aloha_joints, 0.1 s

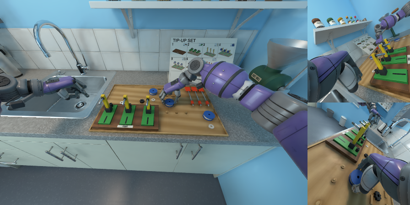R joints 97 29 -72 67 102 -70 -58, 580 -70 31, 2 -1 -100, 2 100 -1, 44, tips 15 17 124, 24 76 125, 6 76 125, -10 40 61. L joints 47 75 -21 91 132 -49 -59, 520 334 114, 28 -41 -87, -62 61 -49, 0, tips 21 -44 80, 17 -48 125, 6 -43 74, -10 -40 66. Torso joints 445. Base. Head 2 44. Camera 163 3 423, 72 3 -69, 4 -100 0
[0.829, 1.306, -0.375, 1.584, 2.306, -0.859, -1.038, 0.00, 0.021, -0.044, 0.080, 0.017, -0.048, 0.125, 0.006, -0.043, 0.074, -0.010, -0.040, 0.066, 1.701, 0.499, -1.264, 1.166, 1.786, -1.230, -1.018, 0.46, 0.015, 0.017, 0.124, 0.024, 0.076, 0.125, 0.006, 0.076, 0.125, -0.010, 0.040, 0.061, 0.445, 0.000, 0.000, 0.000, 0.036, 0.766]

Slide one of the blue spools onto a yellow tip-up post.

[0.826, 1.309, -0.374, 1.587, 2.308, -0.857, -1.039, 0.00, 0.022, -0.044, 0.080, 0.017, -0.048, 0.125, 0.006, -0.043, 0.075, -0.010, -0.040, 0.066, 1.725, 0.590, -1.255, 1.399, 1.696, -1.143, -0.866, 0.31, 0.016, 0.034, 0.121, 0.023, 0.068, 0.124, 0.006, 0.067, 0.123, -0.010, 0.040, 0.059, 0.445, 0.000, 0.000, 0.000, 0.035, 0.766]
